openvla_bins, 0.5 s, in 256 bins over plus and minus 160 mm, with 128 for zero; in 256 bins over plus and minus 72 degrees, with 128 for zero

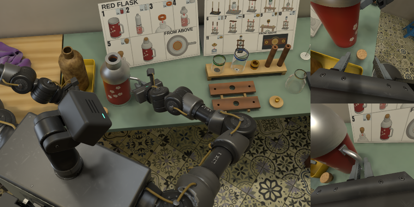R -64 -76 1474, -41 -30 86, 86 -43 27, 12. L -251 9 1441, 71 26 65, 16 85 -51, 68. Base. Camera 1320, 0 -52 -85

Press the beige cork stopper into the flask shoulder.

128 128 128 128 128 128 0 136 133 137 128 128 128 157 128 128 128
